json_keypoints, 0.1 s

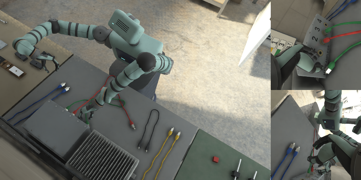R 494 -316 154, 29 44 -85, -84 54 0, 34, tips 13 16 104, 20 63 106, 5 63 105. L 599 18 73, 33 9 -94, -74 65 -20, 27, tips 13 -20 104, 20 -59 106, 5 -59 106. Base. Camera 889 424 1141, -49 -22 -85, -53 84 9
{"right": {"points": [459.6, -368.9, 255.9, 516.8, -330.4, 154.0, 471.2, -300.9, 154.0], "thumb": [13.0, 16.0, 104.2], "index": [20.0, 62.7, 105.6], "middle": [5.0, 63.1, 105.4]}, "left": {"points": [559.2, 7.1, 185.3, 581.9, 33.3, 68.0, 616.5, 3.0, 77.3], "thumb": [13.0, -19.7, 104.2], "index": [19.9, -59.3, 105.5], "middle": [5.0, -59.2, 105.5]}, "base": [0.0, 0.0, 0.000]}

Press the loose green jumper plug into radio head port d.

{"right": {"points": [459.9, -367.7, 256.0, 517.1, -329.2, 154.0, 471.5, -299.8, 154.0], "thumb": [12.9, 16.1, 104.2], "index": [20.0, 63.4, 105.5]}, "left": {"points": [561.3, 5.6, 172.8, 581.8, 34.5, 55.8, 616.9, 4.5, 63.9], "thumb": [13.4, -19.5, 104.5], "index": [19.7, -59.9, 105.6], "middle": [5.0, -59.9, 105.5]}, "base": [-0.1, 0.0, 0.000]}
